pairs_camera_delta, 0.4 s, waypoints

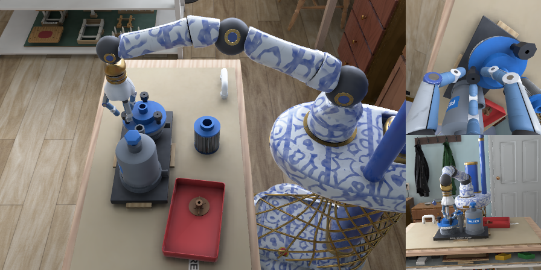R -248 -72 1222, 0 62 78, 100 1 -1, 34, tips 0 -25 147, 21 12 147, -22 12 147. Base. Camera 1874, 0 -62 -78

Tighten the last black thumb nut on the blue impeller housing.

position x=+1 y=+1 z=-1 rotation rx=+0.1 ry=+0.0 rz=-0.1 grip=-4 thumb thumb_x=+0 thumb_y=+3 thumb_z=+0 index index_x=-4 index_y=-2 index_z=+0 middle middle_x=+3 middle_y=-2 middle_z=+0 | base forward=+0 left=+0 turn_left=+0.0
